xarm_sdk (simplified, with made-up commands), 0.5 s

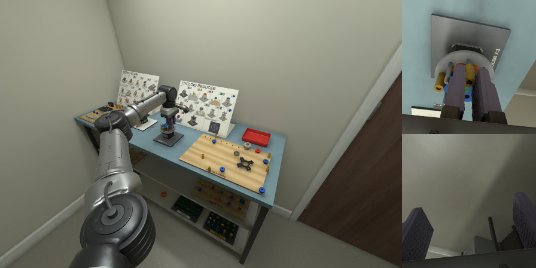R 377 -427 292, 0 0 -100, 0 -100 0, 94. L 80 863 127, 0 0 -100, -57 -82 0, 12. Base. Head 84 35. Camera 169 88 579, 9 82 -57, 99 -10 0
right.set_servo_cartesian([377.3, -426.9, 292.0, 180.0, 0.0, 0.0])
right.set_gripper_position(850)
left.set_servo_cartesian([80.2, 862.7, 127.0, 180.0, 0.1, -35.1])
left.set_gripper_position(109)
base.move(0.0, 0.0, 0.0)
head.move(84.0, 35.0)

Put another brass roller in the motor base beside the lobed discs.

right.set_servo_cartesian([377.3, -426.8, 291.9, 180.0, 0.0, 0.0])
left.set_servo_cartesian([80.0, 862.8, 109.1, 180.0, 0.1, -35.1])
left.set_gripper_position(244)
base.move(-0.1, 0.0, 0.0)
